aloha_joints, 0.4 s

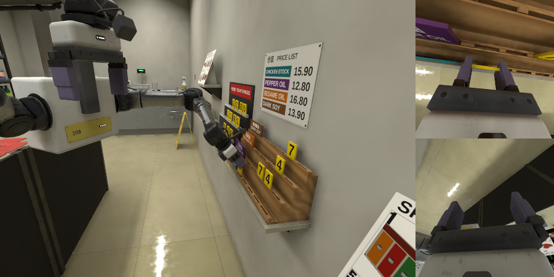R joints 141 41 -123 85 -54 97 -144, 519 -294 421, 0 0 -100, 0 -100 0, 94. L joints 93 30 -111 84 51 -72 100, 687 227 87, 57 35 -75, 53 -85 0, 45. Torso joints 255. Base. Camera 849 -563 454, -35 88 -31, 93 38 2
[1.630, 0.518, -1.946, 1.473, 0.890, -1.264, 1.745, 0.48, 2.456, 0.715, -2.147, 1.488, -0.951, 1.698, -2.521, 1.00, 0.255, 0.000, 0.000, 0.000]

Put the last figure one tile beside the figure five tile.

[1.649, 0.515, -1.967, 1.475, 0.906, -1.256, 1.752, 0.38, 2.456, 0.714, -2.147, 1.487, -0.951, 1.699, -2.521, 1.00, 0.254, 0.000, 0.000, 0.000]
